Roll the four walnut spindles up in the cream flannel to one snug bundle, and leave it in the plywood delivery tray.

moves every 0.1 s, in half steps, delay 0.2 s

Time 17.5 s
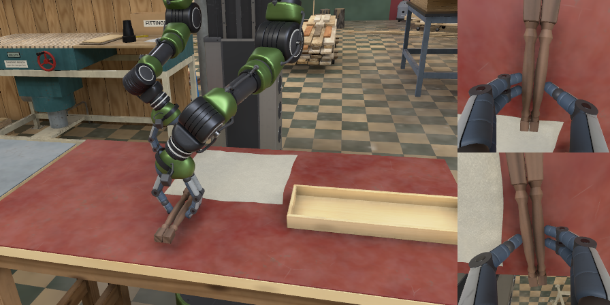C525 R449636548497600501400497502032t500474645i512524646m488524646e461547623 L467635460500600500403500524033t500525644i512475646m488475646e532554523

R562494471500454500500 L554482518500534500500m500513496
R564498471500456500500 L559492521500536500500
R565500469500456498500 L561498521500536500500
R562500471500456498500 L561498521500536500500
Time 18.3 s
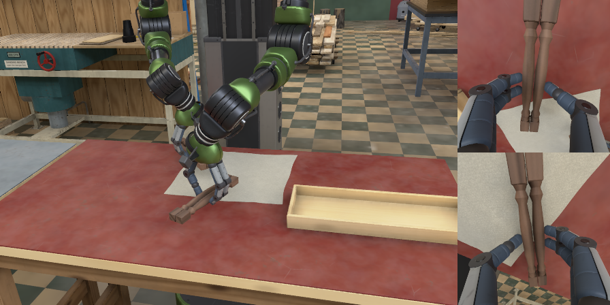C525 R469634537497600499413496451032t500474645i512524646m488524646e438553612 L485630466499600500420499560033t500525645i512475646m488475646e540557529

R562498471500456498500 L561498521500536500500
R562498471500454498500 L561498521500536500500
R562498471500454500500 L561498521500536498500
R562498471500456500500 L561500523497536495500
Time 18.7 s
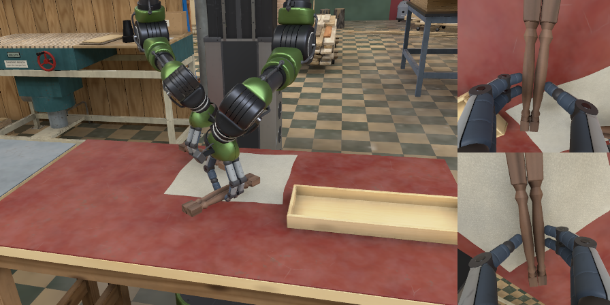C525 R480634532497600498428497430032t500474645i512524646m488524646e436557600 L495630469499600500434500575033t500525645i512475646m488475646e543558532

R562500471500456500500 L559500523491534492500
R562502471500456498500 L558500525485534491500
R560506472500456500500 L559498523479536490500
R549518476500458500500 L558498525479536490500
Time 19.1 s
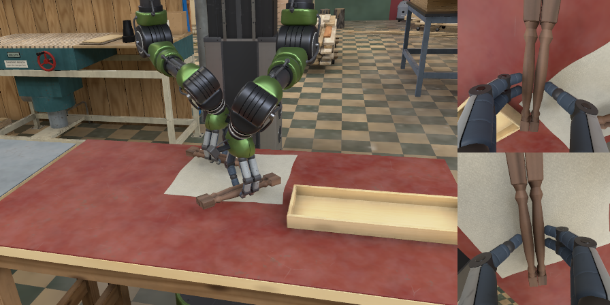C525 R490634527498600497449497414032t500474645i512524646m488524646e440559588 L505630472501600497451503587033t500525645i512475646m488475646e546559537

R538530483500464500500 L558498525481536492500
R522536490500476500500 L558500525483536493500
R511534496 L560500525485536495500
R502526500 L561500523487536495500
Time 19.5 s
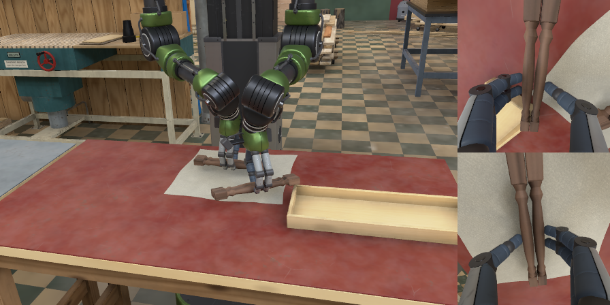C525 R498638523499600497471497404032t500474645i512524646m488524646e446559577 L515630476503599485471516594033t500525645i512475646m488475646e550559546

R500518500 L561498523486534497500
R500510502 L559498523488534498500
R500506502t500512497i500490497m500490497 L559498523492534499500
R500500502t500504499i500497499m500497499 L555500522494536499500
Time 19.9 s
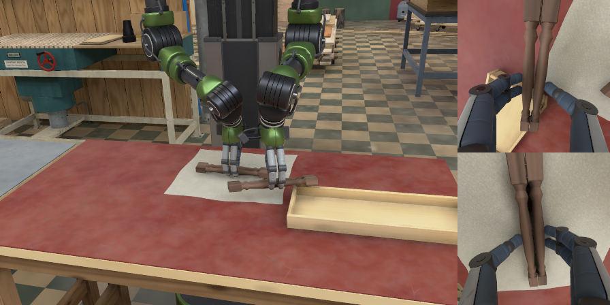C525 R499642522499600497474497404032t500474645i512524646m488524646e448559574 L525630479501597476492524597033t500525645i512475646m488475646e553559556

R500496502t500499500i500501500m500501500 L551500520496536499500t500486496
R500486502t500498500i500502500m500502500 L544498516496536499500
R497474504t500497500i500503500m500503500 L531498518498534498500
R491454504t500496500i500504500m500504500 L498498532500524498500
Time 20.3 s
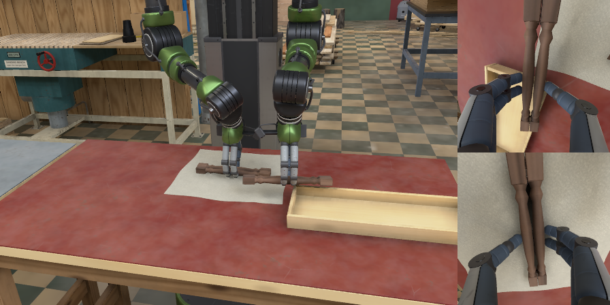C525 R499642522499600497474497404035t500473645i512525647m488525646e448559574 L535630483495596473512527595033t500525645i512475646m488475646e554558563

R478442508t500496500i500505500m500505500 L464498550
R446446517496500499500 L434498571504504499500
R412462526492500501500 L417498586507500497500
R386478534489500504500 L407498595509500498500
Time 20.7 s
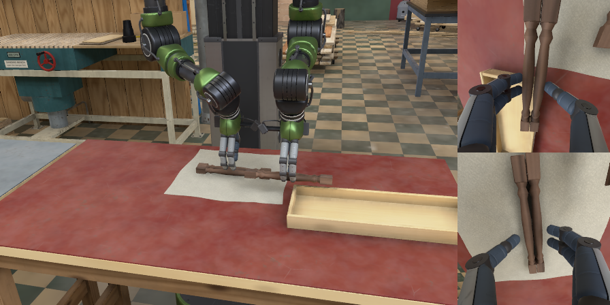C525 R497635523499600497474497404044t500468645i512530647m488530647e447559576 L534630488493596474525527593033t500525645i512475646m488475646e556557568

R375488538487500504500 L405498598509500498500
R373492540487500506500 L403498598511500498500
R373494540485500505500 L405500596514500499500
R371494537487500506500 L408502593516500499500
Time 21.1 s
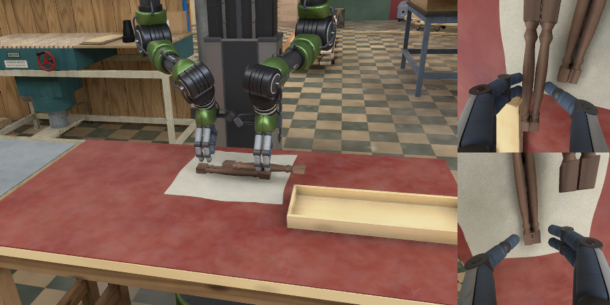C525 R478631528498600491474491404046t500468645i512531647m488531647e439559590 L518630504495597478525523594033t500525645i512475646m488475646e564556570

R373496536489500504500 L415508584519500497500
R384496534491500504500 L435522563519500497500
R399498530493500505500 L458536541521500496500
R420498524 L478538520519500497500
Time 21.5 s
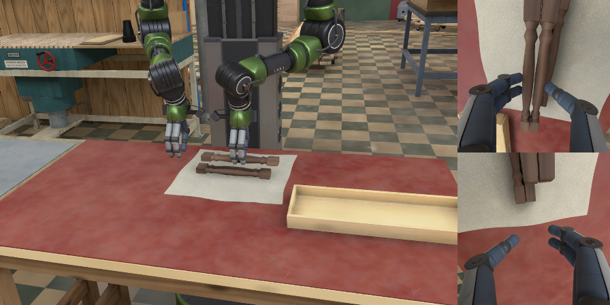C525 R457630534497599484474483405046t500468645i512531647m488531647e438555607 L503631519497599486526514596033t500525645i512475646m488475646e568557563

R442498516 L490530508517500497500
R466500510 L498518502
L500510500506500499500t500489498i500510498m500510498
L500502500t500496499i500503499m500503499
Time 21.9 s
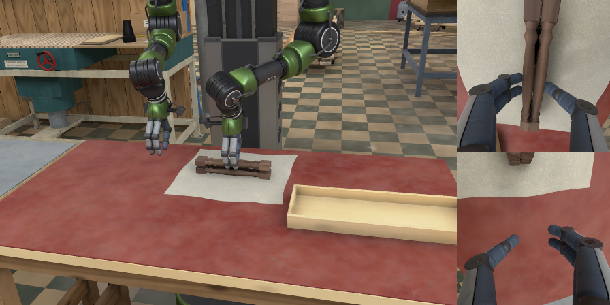C525 R444630537495598481474481405046t500468645i512531647m488531647e446552615 L499637523499600496526504596033t500525645i512475646m488475646e563558558

R500500502500502500500t500503500i500496500m500496500 L500496502t500501500i500499500m500499500
R502504502502514498500t500504500i500495500m500495500 L500486502496500501500t500502500i500498500m500498500
R503510507504528499500i500495500m500495500 L502476502491500502500t500503500i500497500m500497500
R506516511509538498500t500501500i500499500m500499500 L504466503487500504500t500503500i500496500m500496500
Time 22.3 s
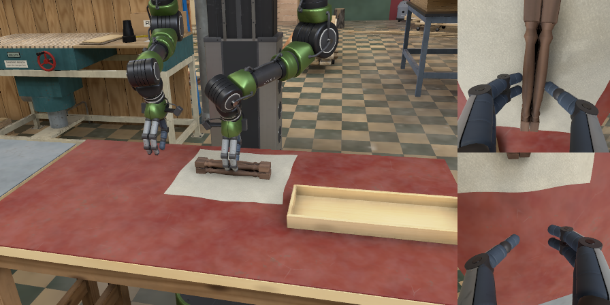C525 R442630538495598481473481406043t500469645i512530647m488530647e447552615 L499637523499600498526502597036t500527645i512474646m488474646e561559557

R515522519513542494500t500504499i500497499m500497499 L507460505487498504500t500503500i500497500
R527522529516544491500t500502500i500498500m500498500 L522462514493490503500t500503500i500498500
R540518536516544491500t500503499i500496499m500497499 L540470524500480500500m500498500
R550512540514544490500t500509498i500492498m500492498 L555486533508470499500t500502500i500499500
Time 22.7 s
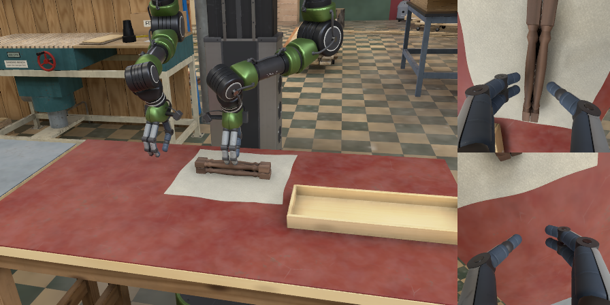C525 R444633540494599488454486412036t500473645i512526646m488526646e448553614 L500632523497600491525509596043t500530645i512470646m488470646e565558559

R556508541510544492500t500501500i500499500m500499500 L564500538513464498500
R559504541505544493500t500505499i500496499m500496499 L570508541513460498500
R561502542503544496500t500496502i500504502m500504502 L572512542510458500500t500496500i500503500m500504500
R562500540500546498500i500504501 L572514542504458501500i500504500
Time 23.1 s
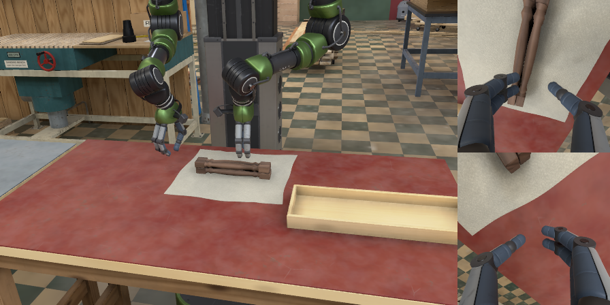C525 R452635547497600497432495427027t500477644i512521645m488521645e447552616 L509630528499600495508505600046t500532645i512469646m488469646e572555566

R562500540500546498500m500504501 L572514542502458500500t500496500m500504500
R560500539500544498500 L571514544500458500500t500499500i500500501m500500501
R560498539500544498500 L570512541498458500500t500495499i500503500m500503500
R558498537500544498500 L568512541498458500500t500498500
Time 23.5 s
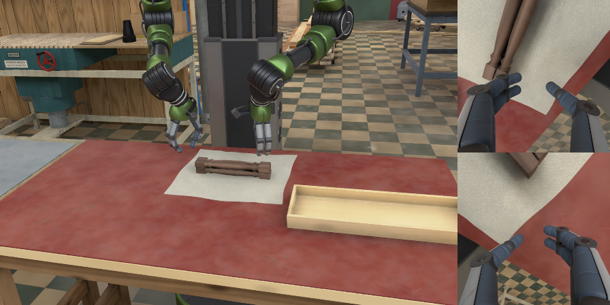C525 R463635553496600498415496447033t500475645i512525647m488525647e440548624 L521632535500600499484501599038t500528645i512473646m488473646e578550579

R554498536500544498500 L564512536498458498500t500495499i500504499m500504499
R545500531498546498500 L555510533498458498500t500501501i500500501m500501500
R536500525498542498500 L542508526498460498500t500501501i500500501
R524500515498530498500 L525506517498472500500
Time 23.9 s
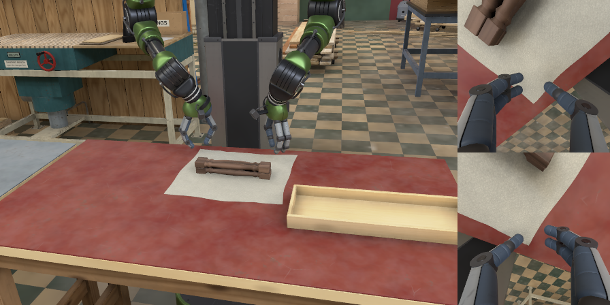C525 R472635560496600499405496471033t500474646i512525647m488525646e423545625 L533634542500600498460502592032t500524645i512475646m488475646e576543595

R513498508500516498500 L513504506500484500500
hold
hold
R502500498
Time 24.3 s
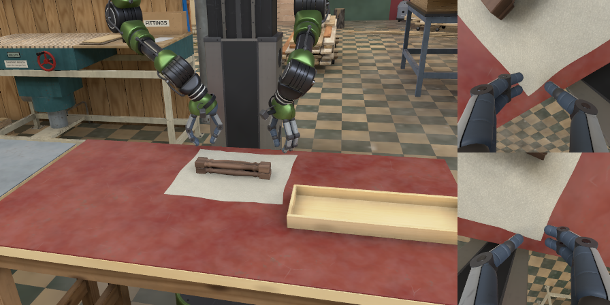C525 R476635562497600500401497487034t500474646i512525647m488525646e411543620 L537635545501600497446503584034t500526646i512475647m488475646e566539605

hold
hold
hold
R499500496 L498500498
hold
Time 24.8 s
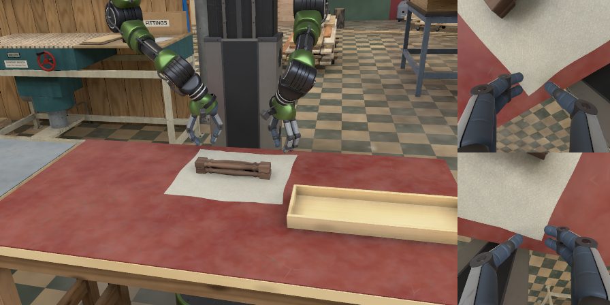C525 R476635562497600500401497487034t500474646i512525647m488525646e410543620 L537635545501600498446502584034t500526646i512475647m488475646e565539605

hold
hold
hold
R504500503500514500500 L504500501500486500500
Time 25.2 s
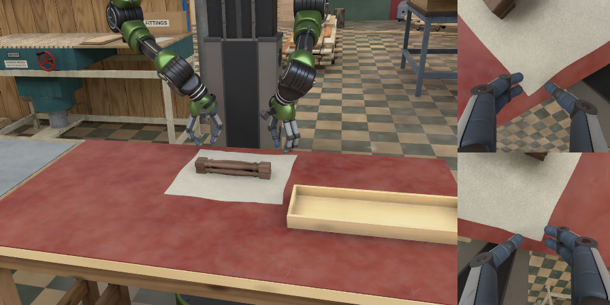C525 R476635562497600500401497487034t500474646i512525647m488525646e411543621 L537635545501600498446502584034t500526646i512475647m488475646e565539605

R506502503500526500500 L508502503500474500500
R506500503500526500500 L508502503500476500500
hold
hold
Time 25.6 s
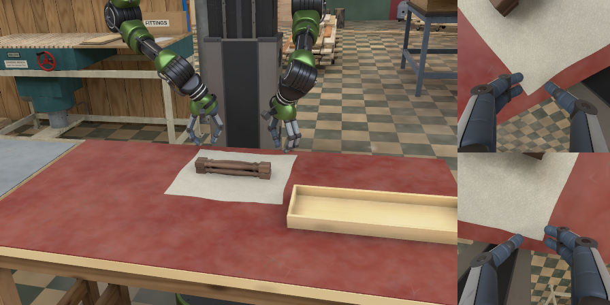C525 R477635562497600500400497493034t500474646i512525647m488525646e409543620 L538635545501600498440502580034t500526646i512475647m488475646e562539607

L500500500
hold
hold
hold
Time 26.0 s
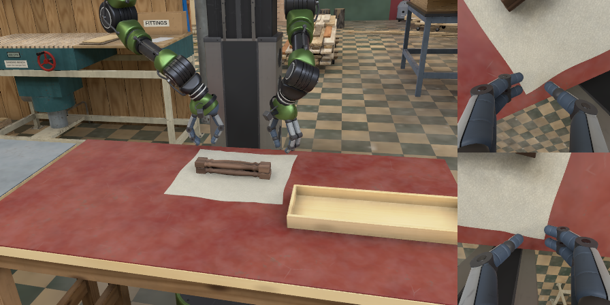C525 R477635563497600500400497500034t500474646i512525647m488525646e407542618 L538635545501600498436503577034t500526646i512475647m488475646e558538608

R502512502 L502510500498496498500
R503524505 L502522500498494498500
R505538507 L502536500500490498500
R505542507 L502540498500490500500
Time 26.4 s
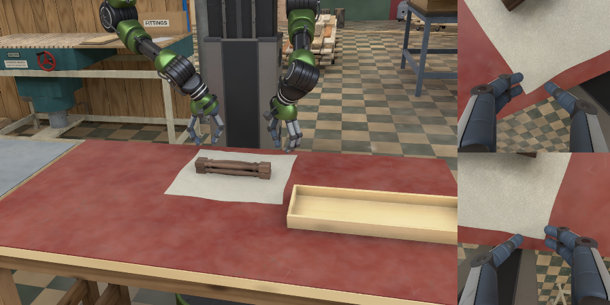C525 R477635563497600500400497500034t500474646i512525647m488525646e407542618 L538636545501600497435503576034t500526646i512475647m488475646e559538608

R505536507 L502536498500490500500
R503526505 L502526498500490500500
hold
R500510502
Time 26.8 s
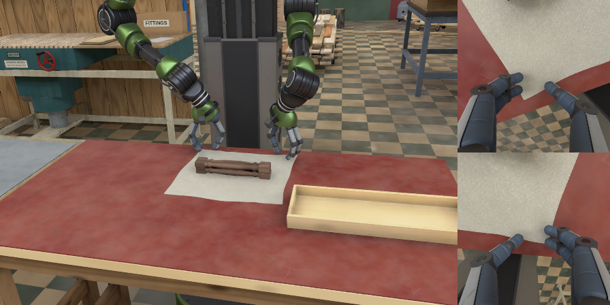C525 R478642564497600500400497500034t500474646i512525647m488525646e406544614 L538642545502600497431503573034t500526646i512475647m488475646e557540606

Rt500497501
hold
hold
R502508500t500502501i500495500m500495500 L499508496t500496500i500506499m500505500
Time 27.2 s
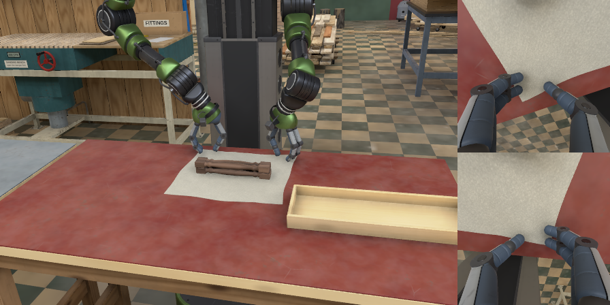C525 R478643564498600500400498500032t500476645i512525646m488525646e406544613 L538643546502600498429503571033t500525645i512475647m488475646e555540606

R504510499t500503501 L495510495
R507512495 L491510494i500506500
R507512493t500503501i500495500m500496500 L491512492t500497501i500505500m500505500
R507512493t500503501m500496500 L489510492t500498501i500504500
R508512491t500502501i500496500m500496500 L489510492t500498501i500504500m500504500
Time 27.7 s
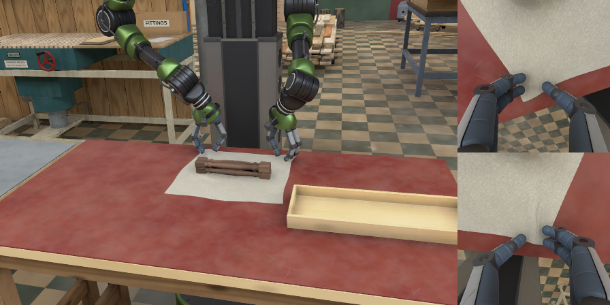C525 R479643564498600500400498500024t500480644i512521646m488521646e406544612 L537643546502600498429503571025t500521644i512480646m488479646e558540605

R508512491t500502501i500496500m500496500 L487510492t500498501i500504500m500504500
R508512491t500501502i500496501m500497501 L489510494t500499502i500504501m500504501
R508512491t500501502m500497501 L489510494t500499502i500503501
R508512491t500501502i500497501m500497501 L489510494t500499502i500503501m500503501
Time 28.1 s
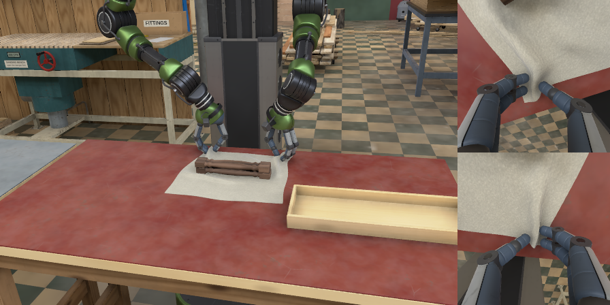C525 R481643563497600500400497500013t500487644i512517646m488517646e407545611 L536643545502600498429503571014t500516644i512485646m488484646e565541604

R508512491t500501502i500496501m500496501 L489510492t500498501i500504500m500504500
Rt500501502i500496501m500496501 L491510492t500498501i500504500m500504500
R501506494t500502502i500496501m500496501 L495506493t500498501i500504500m500504500
R499500494t500502501i500496500m500496500 L498498491t500498502i500503501m500503501
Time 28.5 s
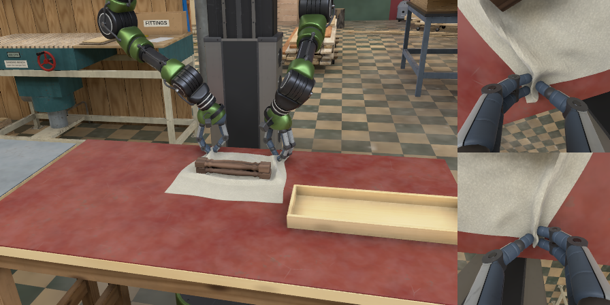C525 R482643562497600500400497500003t500492644i512513646m488513646e407546610 L534643544503600498429503571005t500511644i512489646m488488646e570541602

R496488487504504499500t500503501i500495500m500495500 L496486487504494499500t500498502i500503501m500503501
R496474479511508498500t500504501i500494500m500495500 L494472479509488496500t500497501i500504501m500504501
R492462464517512497500m500495500 L488462463516482493500t500495500i500506500m500505500
R491460452521516496500t500502499i500492499m500494499 L484460452520478491500t500493499i500506499m500506499
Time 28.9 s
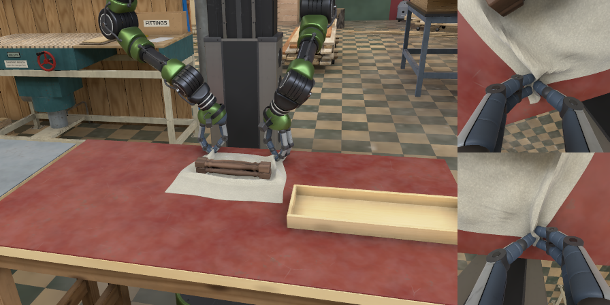C525 R482642561497600501400497501000t500494646i512510647m488508647e408547610 L533642543503600498429503570000t500508646i512493647m488492647e570542601

R489466449523518496500t500505498i500496498m500497499 L485466450522474492500t500495498i500505498m500504498
R490474453523516496500t500511495i500492496m500493497 L488474457522474492500t500488494i500510495m500510495
R493484470517512497500t500516492i500489494m500489494 L493484472517482495500t500483491i500515493m500514493
Rt500519490i500485493m500485493 Lt500482490i500516492m500515493
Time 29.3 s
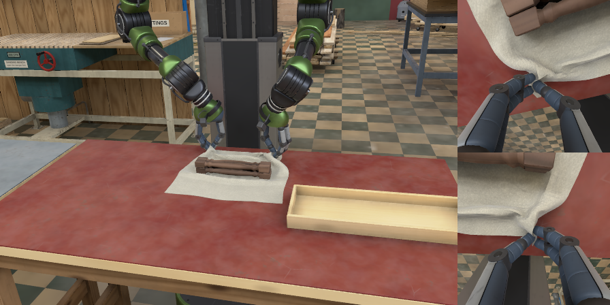C525 R481636554500599512400499509000t500494647i512506648m488507648e421548617 L531636537507599509421500561000t500507647i512494648m488494648e567546595

hold
hold
Li500515493
R500500500 L500500500
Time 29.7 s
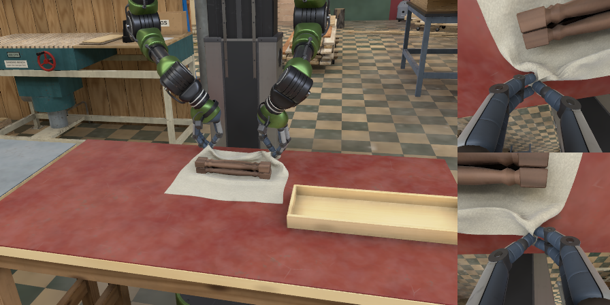C525 R480634551502598519401500514000t500495647i512507647m488507647e427550616 L530634533508598517416497554000t500506646i512495648m488495647e563548592

hold
R498496487508504501500 L496496491503494492500
R495492475520510504500 L492490478511484484500
R490484453528516505500 L488482463517476477500
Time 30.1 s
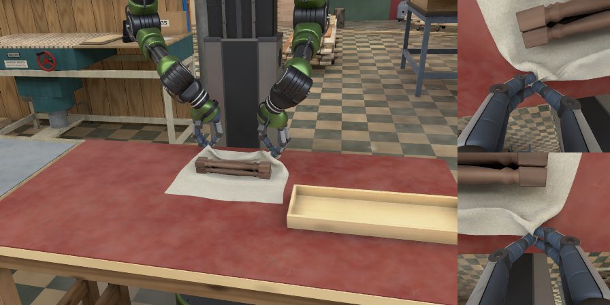C525 R480634551502598519401499514000t500495647i512507647m488507647e427550616 L530634534508598517416497554000t500506646i512495648m488495647e563548591

R485476438531518508500 L485476448521472473500
R481474425533518506500 L481476439521472473500
R480476421533520506500 L480478433523470474500
R478484419534520504500 L480484431523470476500
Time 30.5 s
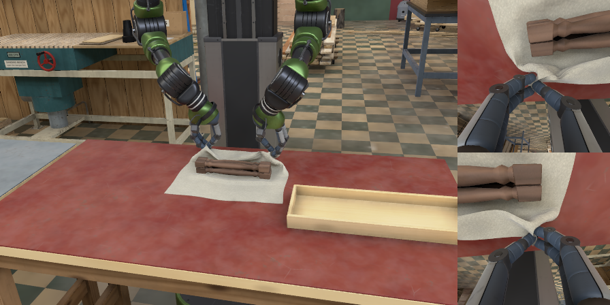C525 R479632545502595531402495521000t500495647i512507647m488507647e434554610 L529631529516595526411503545000t500506646i512495648m488495647e563552584

R478492419532520504500 L480492429525468476500
R478502419532522504500 L480502431524468478500
R478514421532522502500 L482512432526468478500
R481524427532522502500 L483518438526468480500
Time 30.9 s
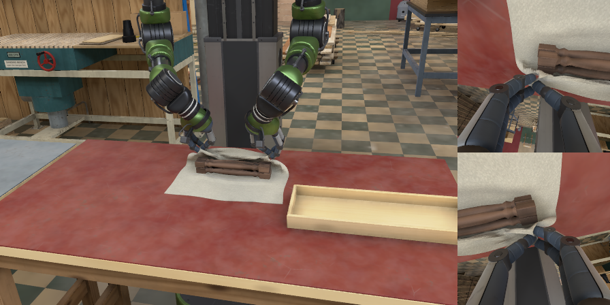C525 R476629532504587549406487531000t500495647i512507647m488507647e442558593 L525628518524587542405512529000t500506646i512495648m488495647e558557568

R483528440533522500500 L488522445526466480500
R488524457526520501500 L491520462523472486500
R491516474518514499500i500486493 L494514477516478489500
R495510485510508500500t500515492i500489495m500489495 L496508487t500486493i500512494m500511495
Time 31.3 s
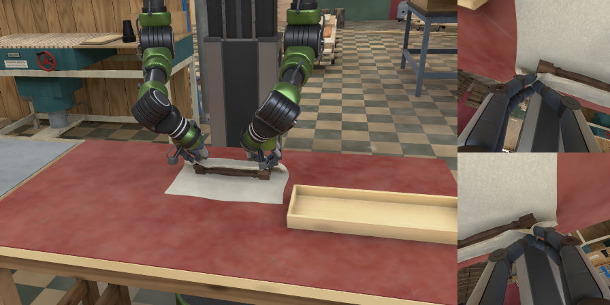C525 R472632520511576564410480539000t500495647i512507647m488506647e445559573 L523631507524576560403520513000t500506646i512495648m488495647e551559550

R496504489t500508496i500492497m500493497 L498502491t500492496i500507496m500506497
R497500485t500493499i500504499m500505499 L496500487500498500500t500506499i500494498m500493499
R495500481t500490499i500506499m500507499 L494500479t500509500i500492499m500492500
R493498472i500507499 L491498470t500509500i500491500m500491500
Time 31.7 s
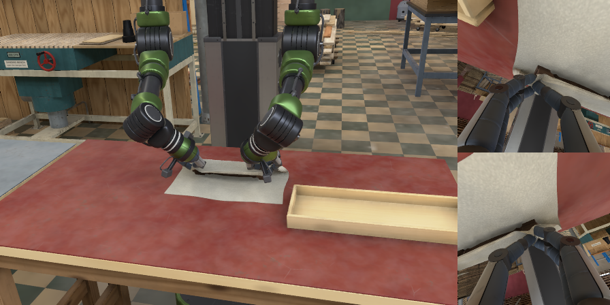C525 R471634515516570570413476543000t500495647i512507648m488506647e445558564 L522633503522570568403525506000t500506646i512495648m488495647e549559543

R490496466t500486500i500513500m500513500 L490496464t500514500i500486500m500486500
R489496470489496502500t500487500i500514500m500514500 L494496468491504502500t500513500i500487500m500487500
R489496480479490504500 L498496479480510507500i500490500m500490500
R490498490468486506500 L500498488470516511500
